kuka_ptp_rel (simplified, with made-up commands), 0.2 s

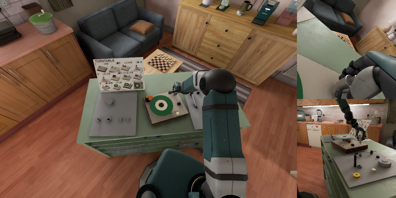R joints -31 58 93 -9 0, 591 331 97, 0 0 -100, 86 51 1, 16, tips 15 29 124, 24 61 125, 7 60 125. Torso joints 806. Base. Head 32 58. Camera -3 209 904, 45 28 -85, 53 -85 0

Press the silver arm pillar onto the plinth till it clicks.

PTP_REL {A1 -0.02, A2 -1.06, A3 0.66, A4 0.34, A5 0.01}
GRIP(1.4)
